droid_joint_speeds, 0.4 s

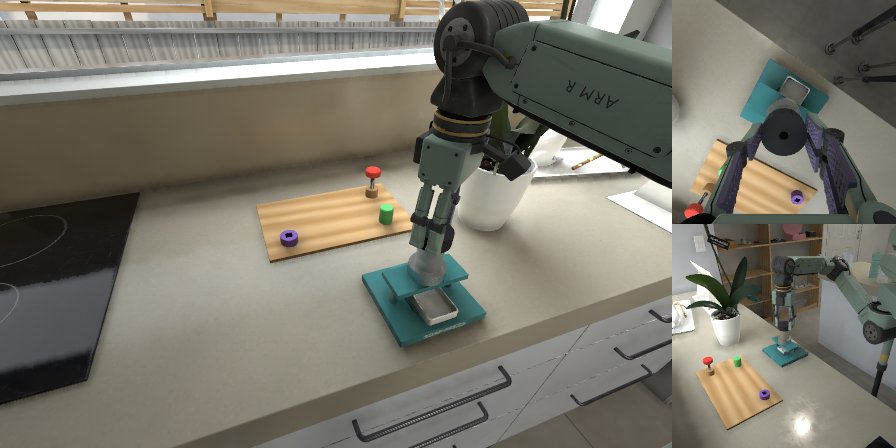R joints 65 122 -70 104 -54 99 161, 641 -16 159, -1 -1 -100, -92 40 0, 53. Torso joints 611. Base. Head 16 37. Camera 239 24 454, 77 22 -61, 27 -96 0

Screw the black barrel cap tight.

[-0.01, -0.04, 0.03, 0.01, -0.04, 0.02, 0.04, 0.42, 0.001, 0.000, 0.000, 0.000, 0.00, 0.00]
